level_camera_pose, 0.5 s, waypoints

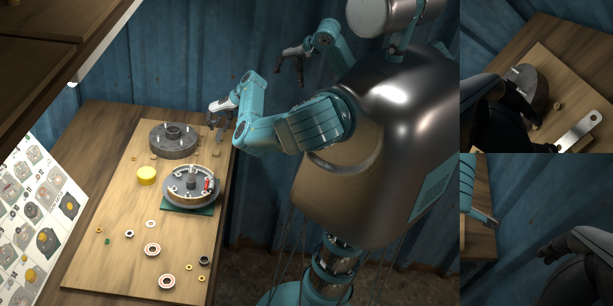R 253 709 1299, 0 100 0, -65 0 76, 96, tips 15 -12 123, 21 106 124, 4 106 125. L 25 887 1227, 0 100 -3, 99 0 -11, 16, tips 15 -25 125, 15 -69 125, 6 -43 74. Base. Camera 962, 5 63 77, 100 -7 0
R563677575500600500435500576096t500500500i500500500m500500500 L506722557500600497599500489016t500500500i500500500m500500500 B500500500

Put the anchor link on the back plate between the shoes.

L506733557500600497599500490017
